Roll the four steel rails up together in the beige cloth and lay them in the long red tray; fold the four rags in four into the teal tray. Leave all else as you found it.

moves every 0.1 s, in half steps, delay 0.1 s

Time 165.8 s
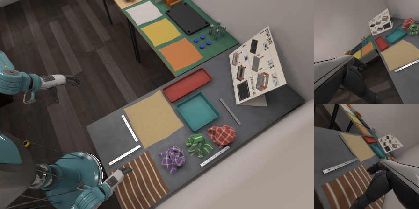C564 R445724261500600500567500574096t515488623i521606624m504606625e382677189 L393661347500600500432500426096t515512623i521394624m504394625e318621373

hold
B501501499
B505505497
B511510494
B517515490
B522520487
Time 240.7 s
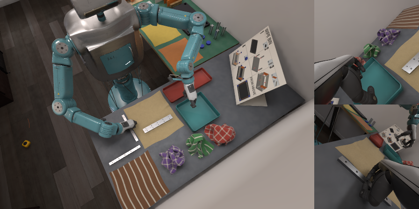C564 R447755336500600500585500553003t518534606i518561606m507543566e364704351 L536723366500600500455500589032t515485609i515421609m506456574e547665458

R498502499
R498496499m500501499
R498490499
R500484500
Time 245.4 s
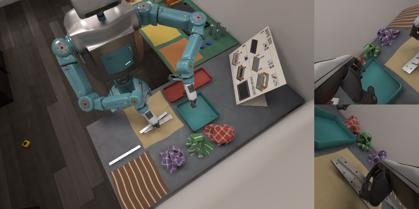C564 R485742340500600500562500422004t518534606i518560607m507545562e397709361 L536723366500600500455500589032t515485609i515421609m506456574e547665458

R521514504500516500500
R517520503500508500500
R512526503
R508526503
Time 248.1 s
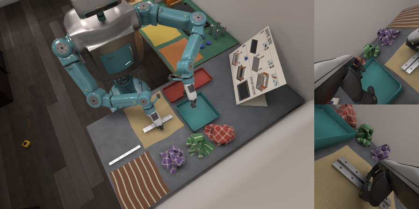C564 R491752341500600500550500413007t518532606i518562607m507545562e405711368 L536723366500600500455500589032t515485609i515421609m506456574e547665458

Rt500499500m500500501
Rt500499500m500499505
R498498499t499496500i499503500m500498507
R498494499i499503500m500498508
R500484500t499496500i499503500m500500506
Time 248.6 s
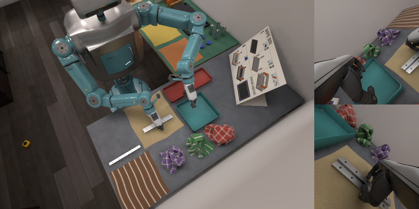C564 R490752341500600500550500413011t517528606i517565607m507543569e404711367 L536723366500600500455500589032t515485609i515421609m506456574e547665458

R500470500t500498500i500502500m500501505
R492464490
R474466474i500501500
R455474455500498500500e460492466
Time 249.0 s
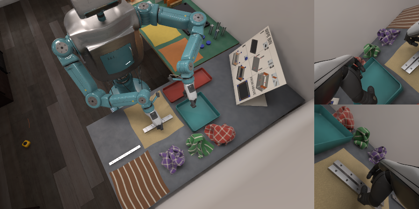C564 R489746339501600500550500413014t517527606i517567607m507544574e404709366 L536723366500600500455500589032t515485609i515421609m506456574e547665458

R438478440e443492460
R430480431500498500500
R428482430502498501500
R428486430502498501500
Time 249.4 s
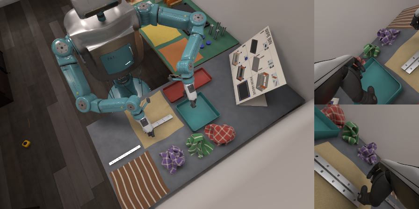C564 R476741326501600500551499414014t517527606i517568608m507544574e393708358 L536723366500600500455500589032t515485609i515421609m506456574e547665458

R430490431500498500500
R432502434
R436516437
R438524438
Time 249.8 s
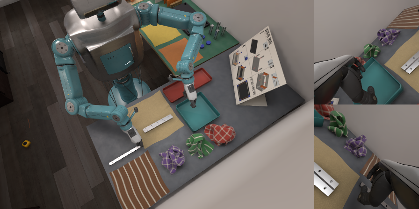C564 R459741310501600500552500415014t517527606i517568608m507544574e377706353 L536723366500600500455500589032t515485609i515421609m506456574e547665458

R438526438e452490489
R438528438
R438528438
R452522452
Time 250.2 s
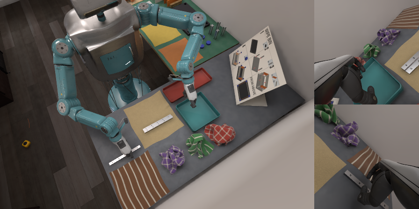C564 R446747297500600500552500415014t517527606i517568608m507544574e368705352 L536723366500600500455500589032t515485609i515421609m506456574e547665458

R477510476
hold
R502500501499500502500
hold
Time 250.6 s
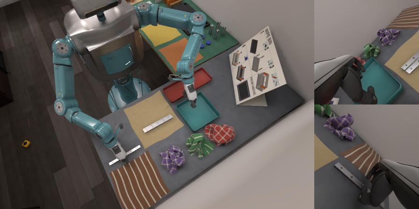C564 R443748294500600500552500415014t517527606i517568608m507544574e367704352 L536723366500600500455500589032t515485609i515421609m506456574e547665458

hold
R500512500
R500524500
R499526502
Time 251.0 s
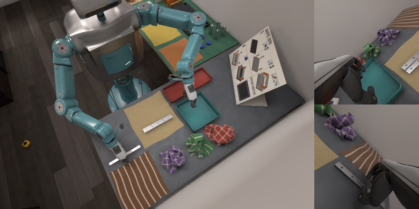C564 R443750294500600500552500415014t517527606i517568608m507544574e367705352 L536723366500600500455500589032t515485609i515421609m506456574e547665458

R500520500
R500516500
R500512500
R500512500
